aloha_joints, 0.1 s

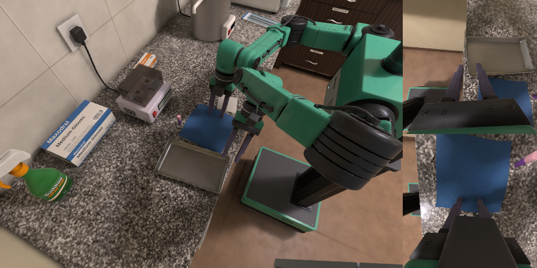R joints 85 4 -80 84 86 -83 -10, 466 132 875, 1 27 -96, 100 -3 0, 36. L joints -30 135 31 122 -87 93 154, 349 297 916, 8 62 -78, 98 10 18, 30. Torso joints 653. Camera 323 575 1485, 22 -47 -86, -91 -42 0
[-0.519, 2.357, 0.549, 2.137, -1.525, 1.628, 2.694, 0.38, 1.477, 0.075, -1.391, 1.459, 1.502, -1.457, -0.173, 0.45, 0.653]

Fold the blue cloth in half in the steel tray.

[-0.501, 2.254, 0.561, 2.036, -1.465, 1.578, 2.480, 0.43, 1.474, 0.073, -1.396, 1.455, 1.501, -1.455, -0.175, 0.45, 0.652]
